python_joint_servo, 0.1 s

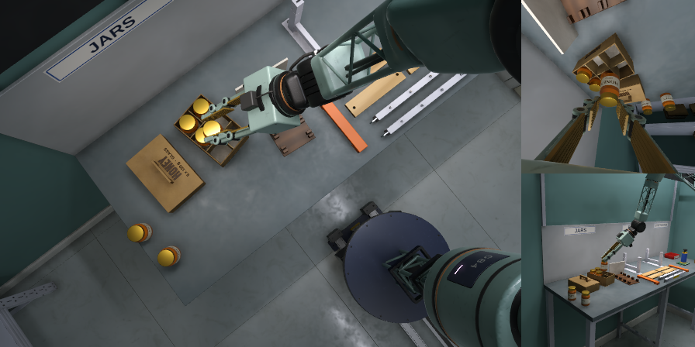R joints -9 49 117 -66 -37 19, 812 314 202, 34 61 -71, -87 49 1, 43. Torso joints 323. Camera 577 350 1104, 8 -6 -99, -61 -80 0
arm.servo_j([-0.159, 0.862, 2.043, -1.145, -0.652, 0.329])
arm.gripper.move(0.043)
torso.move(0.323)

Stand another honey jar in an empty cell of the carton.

arm.servo_j([-0.130, 0.870, 2.004, -1.166, -0.638, 0.361])
arm.gripper.move(0.034)
